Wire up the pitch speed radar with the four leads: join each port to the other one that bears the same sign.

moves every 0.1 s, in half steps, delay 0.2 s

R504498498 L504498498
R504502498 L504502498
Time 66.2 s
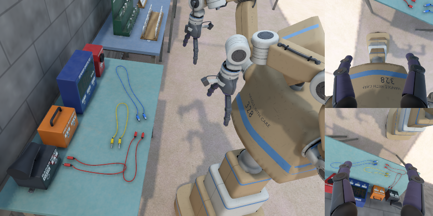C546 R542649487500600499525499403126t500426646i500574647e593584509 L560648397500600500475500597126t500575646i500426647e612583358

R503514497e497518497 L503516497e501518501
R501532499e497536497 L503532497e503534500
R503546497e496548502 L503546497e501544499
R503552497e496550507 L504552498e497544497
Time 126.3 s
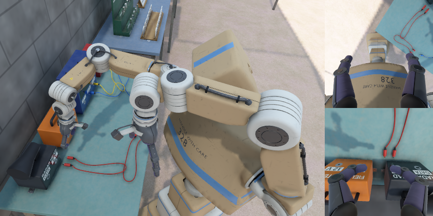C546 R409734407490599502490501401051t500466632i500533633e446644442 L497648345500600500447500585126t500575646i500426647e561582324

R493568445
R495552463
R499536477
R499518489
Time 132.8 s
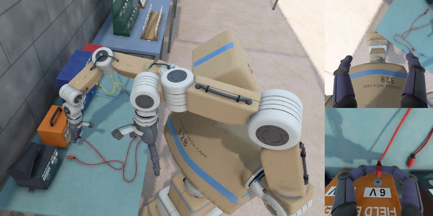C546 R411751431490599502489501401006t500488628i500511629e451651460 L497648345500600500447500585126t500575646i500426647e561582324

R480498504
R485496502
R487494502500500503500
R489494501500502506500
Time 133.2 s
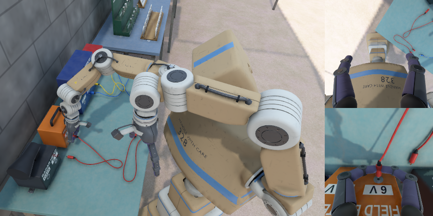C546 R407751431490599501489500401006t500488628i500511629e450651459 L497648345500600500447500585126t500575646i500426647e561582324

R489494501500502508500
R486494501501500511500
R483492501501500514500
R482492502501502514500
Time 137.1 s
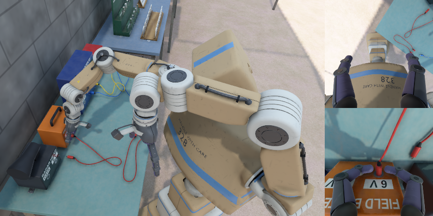C546 R404750432479598502488500401023t500480630i500520630e452651462 L497648345500600500447500585126t500575646i500426647e561582324

R533446517500488500500
R562456545500472500500
R578464560501458499500
R579468561500448497500
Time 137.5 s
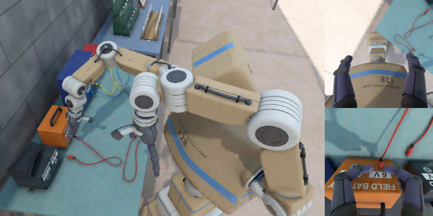C546 R409740434478598501494500400022t500480630i500519630e454647468 L497648345500600500447500585126t500575646i500426647e561582324

R563474549501452496500
R546480536501464499500
R526486519501478499500
R513494506
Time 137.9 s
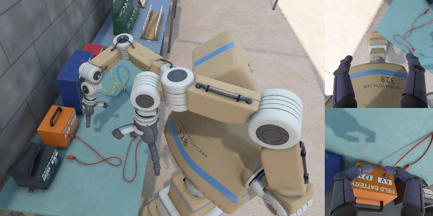C546 R423735445480598494526500404022t500480630i500519630e468648486 L497648346500600500447500585126t500575646i500426647e561582324

hold
hold
R503496500
hold
hold
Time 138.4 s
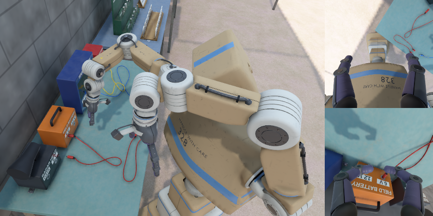C546 R425734447481598493533500405022t500480630i500519630e472648489 L497648345500600500447500585126t500575646i500426647e561582323

R503496500
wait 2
R503496500
Rt500497503i500503503
Rt500485512i500515512
R503496500t500467517i500535517
Rt500455512i500545513
Rt500464504i500538504
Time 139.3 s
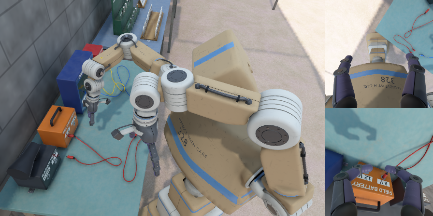C546 R425734447481598493533500405032t500475635i500524635e472648489 L497648345500600500447500585126t500575646i500426647e561582324

Rt500479498i500522498
Ri500509498
Rt500497499
hold
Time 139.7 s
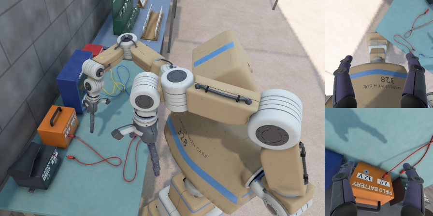C546 R425734447481598493533500405126t500427646i500572647e472648489 L497648345500600500447500585126t500575646i500426647e561582324

Rt500501500i500499500
R516496501500492503500t500513500i500488500
R536496505499478504500i500488500
R556498519496464507500t500511500i500489500
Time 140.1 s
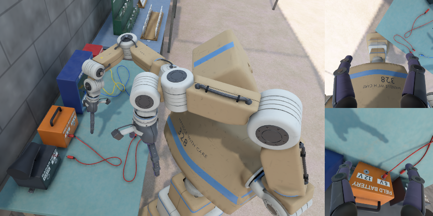C546 R425734447481598493533500405126t500426646i500574647e472648489 L497648345500600500447500585126t500575646i500426647e561582324

R572500530493452510500t500507500i500489500e599530557
R580502540492444512500t500505500i500489500
R581502544491442510500t500504500i500489500
R579502547489442509500t500505500i500489500
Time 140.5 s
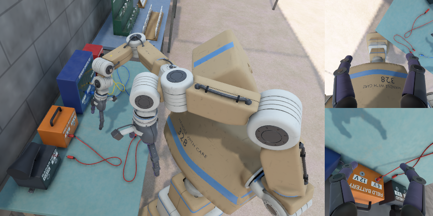C546 R435734451478597487553500415101t500441646i500558647e485652498 L497648345500600500447500585126t500575646i500426647e561582324

R577502549490440508500t500507500i500489500e607516519
R576504547489440506500t500508500i500489500
R576504547486442506500t500508500i500488500
R577506549487448505500t500508500i500488500
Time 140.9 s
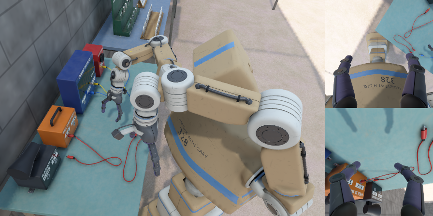C546 R453735461482593469586500449077t500449646i500543647e515657506 L497648345500600500447500585126t500575646i500426647e561582323

R576510547487456505500t500508500i500488500e547488499
R574520546487466502500t500508500i500487500e535490497
R573528545487478502500t500511500i500489500e534498496
R564534539490488502500t500512500i500494500
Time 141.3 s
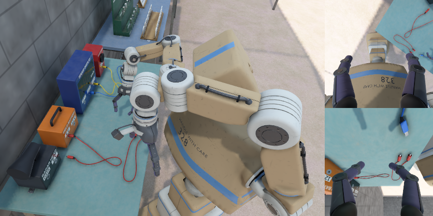C546 R467737470490590457598500478056t500458646i500531647e524654506 L497648345500600500447500585126t500575646i500426647e561582323

R555538531490494502500t500512500i500496500
R541534521494498500500t500506499i500498499
R528526514497500500500t500510497i500482494
R516516506t500505500i500499500
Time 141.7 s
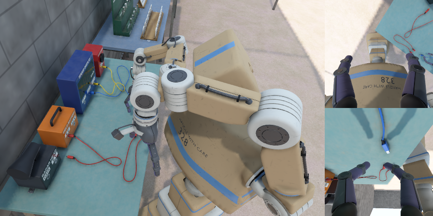C546 R480744478494585448599500489032t500472646i500521647e530655505 L497648345500600500447500585126t500575646i500426647e561582323

R507504501
Rt500505499i500497499
Rt500501501i500504501
Rt500499501
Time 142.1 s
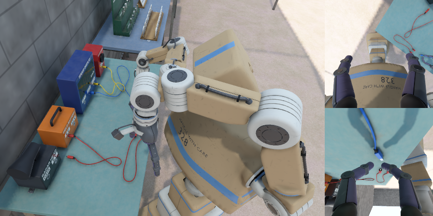C546 R484749480494585447599500489019t500480646i500515646e531656505 L497648345500600500447500585126t500575646i500426647e561582323

Rt500498501
R501498499
R500498497
hold
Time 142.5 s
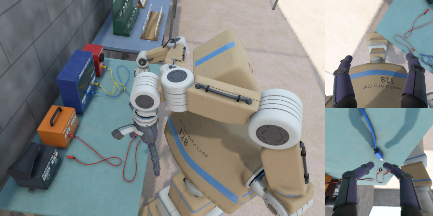C546 R484748480494585447599500489022t500480646i500519647e531656505 L497648345500600500447500585126t500575646i500426647e561582323

hold
R501498499
R500500500500492500500
R499504501500486500500
R499508501500482500500
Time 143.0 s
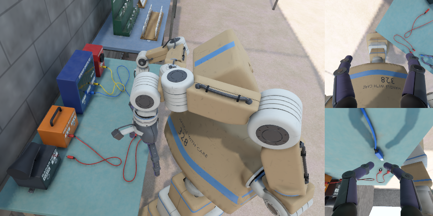C546 R484749480494585447599500489022t500480646i500519647e530656505 L497648345500600500447500585126t500575646i500426647e561582323

R499510499500480500500
R499514499500484500500
R500518500500490500500
R503520500
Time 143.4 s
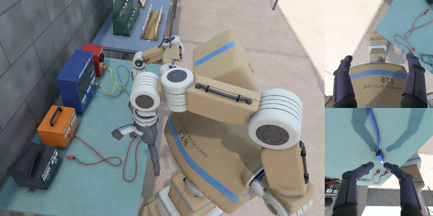C546 R483751480501585447600500501022t500480646i500519647e524656506 L497648345500600500447500585126t500575646i500426647e561582323

R503516500
R503512500
R501508499
hold
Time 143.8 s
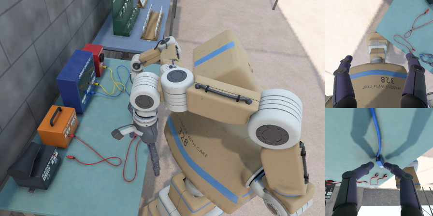C546 R483755480503585447600500506022t500480646i500519647e520657506 L497648345500600500447500585126t500575646i500426647e561582323

hold
hold
Rt500505500i500495500
hold
Rt500505500i500494500
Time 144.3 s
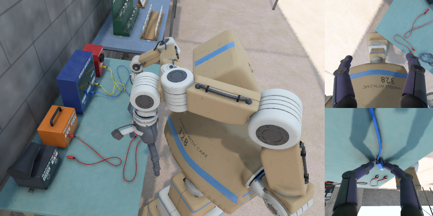C546 R483756480503585447600500506022t500481646i500519647e520658505 L497648345500600500447500585126t500575646i500426647e561582323

Rt500505500i500494500
Rt500505500i500494500
Rt500514494i500479490
Rt500527484i500461474
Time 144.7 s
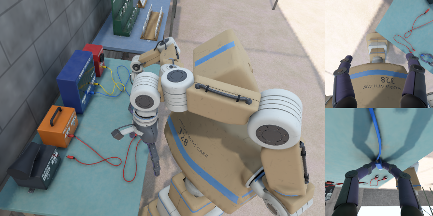C546 R483756480503585447600500505011t500486647i500514648e520658505 L497648345500600500447500585126t500575646i500426647e561582323

Rt500536474i500451457
R503492500t500534476i500452459
R503484500t500534476i500450458
R504468498t500533477e509488502
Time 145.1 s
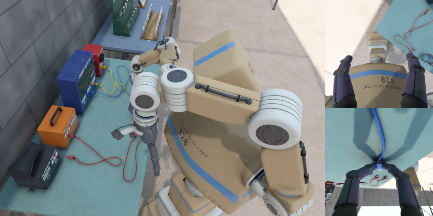C546 R483756480503585447600500506006t500490645i500512647e520658505 L497648345500600500447500585126t500575646i500426647e561582323

R503448497i500450457e517478502
R501444499e513474504
R501454499e509482502
R503470500
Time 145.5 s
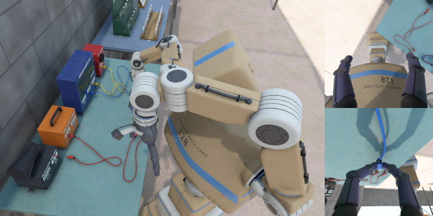C546 R483749480503585447600500505005t500490645i500512647e522655506 L497648345500600500447500585126t500575646i500426647e561582323

hold
hold
hold
R489486479500510500500
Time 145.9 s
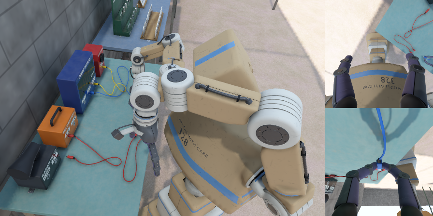C546 R483744480503585447600500505005t500490645i500512647e524652506 L497648345500600500447500585126t500575646i500426647e561582323

R475476459500522500500
R463472439500532494500
R455472427501538487500
R448476418499542475500
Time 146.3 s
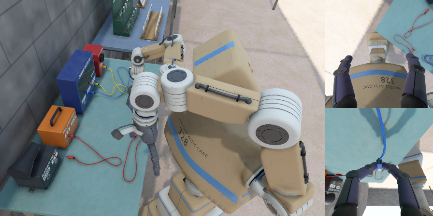C546 R479742475498585447600499495005t500490645i500512647e527653506 L497648345500600500447500585126t500575646i500426647e561582323

R445482415497544465500e433532499
R445488415492544458500
R446492413487544455500
R448496412482544454500
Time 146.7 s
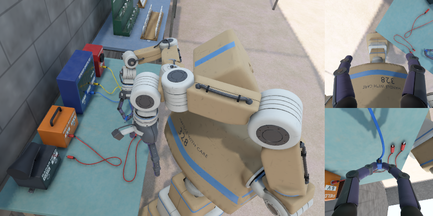C546 R468738458499585447592480466005t500490645i500512647e520658505 L497648345500600500447500585126t500575646i500426647e561582324

R449498413481546456500
R448500415477546457500
R451500417474544460500
R454500429476540467500e437476480
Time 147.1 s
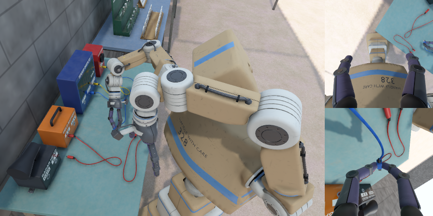C546 R456738439507576435565447445005t500490645i500512647e501661503 L497648345500600500447500585126t500575646i500426647e561582323

R462500438476536473500e431446478
R466502439475534474500
R463502431471538476500
R460502426468540476500
